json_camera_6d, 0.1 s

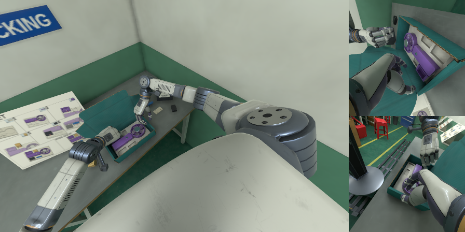R -161 26 724, 22 71 67, -69 60 -40, 20, tips 15 29 124, 24 64 126, 7 65 126, -10 40 66, -22 39 59. L -351 112 677, -50 7 86, -74 48 -47, 42, tips 15 -8 125, 15 -86 125, 6 -44 74, -10 -40 66, -21 -39 60. Base. Camera 1518, 0 -55 -83
{"right": {"position": [-0.161, 0.026, 0.724], "rotation": [0.690, 0.375, -0.619, -0.689, 0.601, -0.404], "gripper": 0.020, "thumb": [0.015, 0.029, 0.124], "index": [0.024, 0.064, 0.126], "middle": [0.007, 0.065, 0.126], "ring": [-0.010, 0.040, 0.066], "little": [-0.022, 0.039, 0.059]}, "left": {"position": [-0.351, 0.112, 0.677], "rotation": [0.448, 0.872, 0.195, -0.739, 0.484, -0.468], "gripper": 0.042, "thumb": [0.015, -0.008, 0.125], "index": [0.015, -0.086, 0.125], "middle": [0.006, -0.044, 0.074], "ring": [-0.010, -0.040, 0.066], "little": [-0.021, -0.039, 0.060]}, "base": [0.000, 0.000, 0.000]}

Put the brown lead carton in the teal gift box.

{"right": {"position": [-0.161, 0.026, 0.724], "rotation": [0.690, 0.375, -0.619, -0.689, 0.602, -0.403], "gripper": 0.020, "thumb": [0.016, 0.029, 0.124], "index": [0.024, 0.064, 0.126], "middle": [0.007, 0.065, 0.126], "ring": [-0.010, 0.040, 0.066], "little": [-0.021, 0.039, 0.059]}, "left": {"position": [-0.387, 0.131, 0.648], "rotation": [0.423, 0.900, 0.103, -0.806, 0.426, -0.412], "gripper": 0.035, "thumb": [0.015, -0.011, 0.125], "index": [0.015, -0.081, 0.125], "middle": [0.006, -0.044, 0.074], "ring": [-0.010, -0.040, 0.065], "little": [-0.021, -0.039, 0.060]}, "base": [0.000, 0.000, 0.000]}
